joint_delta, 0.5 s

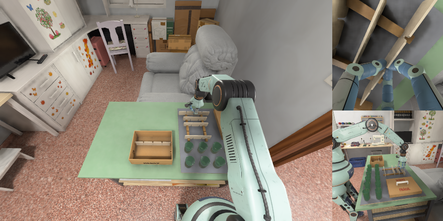R joints -3 62 64 1 51 0, 640 36 848, -1 1 -100, 100 4 -1, 0, tips 0 -10 146, 5 4 146, -6 4 146. Torso joints 320. Base. Camera 45 214 1567, 64 4 -77, 6 -100 0

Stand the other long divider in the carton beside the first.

R500484506500510500505t500516491i484489487m518489487 B500500500
